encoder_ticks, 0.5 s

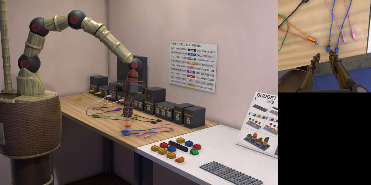R joints 51 20 48 64 -6 57 150, 385 -477 914, -17 7 -98, -29 -96 -1, 35. Torso joints 252. Base. Camera -860 -1936 1451, 66 72 -21, 74 -68 0
2628,2277,2593,2781,1977,2692,3751,35,252,0,0,2048

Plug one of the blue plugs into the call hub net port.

2660,2350,2593,2738,1976,2665,3815,35,252,0,0,2048
